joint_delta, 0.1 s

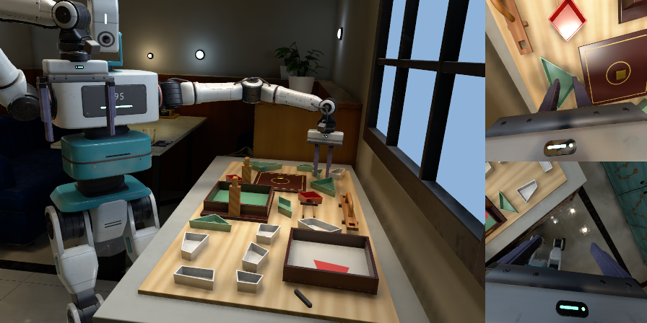R joints 156 30 -136 101 -38 83 -136, 401 -183 323, 0 0 -100, 0 -100 0, 128. L joints 104 69 -122 42 -72 82 -83, 426 683 80, -1 -1 -100, -81 -59 1, 32. Torso joints 353. Base. Camera 1326 -443 519, -75 61 -27, 62 78 4

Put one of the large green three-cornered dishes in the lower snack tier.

R501500500500500500500500 L451476509424533485493500 B500500500
